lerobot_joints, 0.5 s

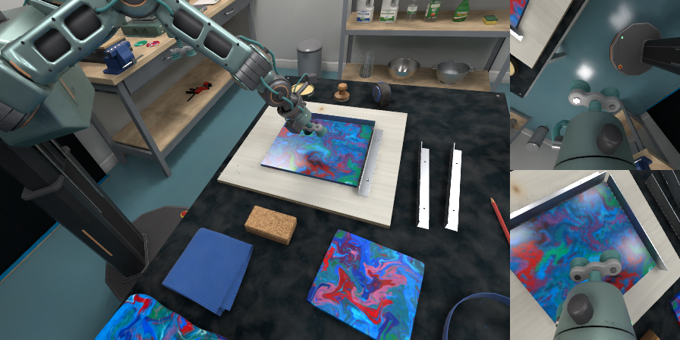R joints 115 1 -15 79 -10 -3 152, 727 -349 981, 54 -9 -83, 37 -87 34, 0. L joints 143 -2 51 104 33 -41 93, 456 -25 1159, 1 -8 -100, -95 30 -3, 40. Torso joints 761. Camera 427 -884 1472, 14 69 -71, 93 -34 -15
{"right_j1.pos": 115.0, "right_j2.pos": 0.8, "right_j3.pos": -14.9, "right_j4.pos": 78.8, "right_j5.pos": -9.5, "right_j6.pos": -2.9, "right_j7.pos": 152.5, "right_grip.pos": 0, "left_j1.pos": 142.6, "left_j2.pos": -1.6, "left_j3.pos": 51.4, "left_j4.pos": 103.7, "left_j5.pos": 32.9, "left_j6.pos": -40.9, "left_j7.pos": 92.8, "left_grip.pos": 100, "t1.pos": 760.6}

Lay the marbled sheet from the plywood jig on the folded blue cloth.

{"right_j1.pos": 104.8, "right_j2.pos": 2.4, "right_j3.pos": -13.3, "right_j4.pos": 57.2, "right_j5.pos": -8.8, "right_j6.pos": -30.9, "right_j7.pos": 153.9, "right_grip.pos": 0, "left_j1.pos": 142.6, "left_j2.pos": -1.6, "left_j3.pos": 51.4, "left_j4.pos": 103.7, "left_j5.pos": 32.9, "left_j6.pos": -40.8, "left_j7.pos": 92.8, "left_grip.pos": 100, "t1.pos": 760.6}
